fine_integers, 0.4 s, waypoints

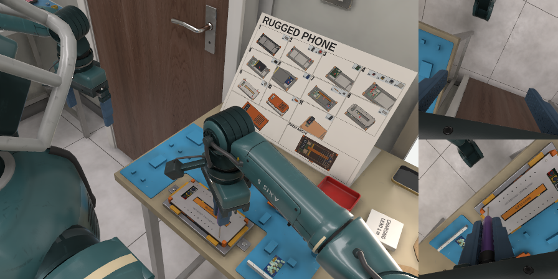R 325 -165 946, 0 0 -100, 46 89 0, 14. L 305 231 982, 0 1 -100, -18 98 1, 110. Base. Camera 15 -400 1495, 55 49 -68, 68 -73 3
32476,-16527,94639,7446,30509,-49,1357,30505,23146,98183,-2871,31257,138,11000,0,0,0

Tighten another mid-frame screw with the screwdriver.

32414,-16575,94365,20232,24051,-57,0,30541,23139,98199,-2872,31260,137,11000,-11,-23,-1
